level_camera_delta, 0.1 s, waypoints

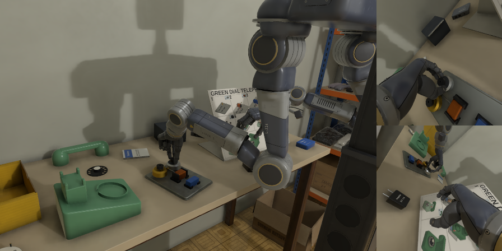R 265 376 975, -34 93 12, -93 -30 -23, 63, tips 14 7 125, 24 85 125, 6 86 126, -9 40 66, -21 39 59. L -31 435 843, 1 100 -1, 34 -1 -94, 24, tips 16 -28 124, 24 -65 125, 6 -67 125, -10 -41 58, -22 -40 53. Base. Camera 489, 2 34 94, 100 -5 0

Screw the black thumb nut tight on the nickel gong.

R500500500500500500501t500500500i500501500m500501500r500500500l501501500 L501500501500416502502t499501500i500498500m500500500r500500502l500501503 B500500500
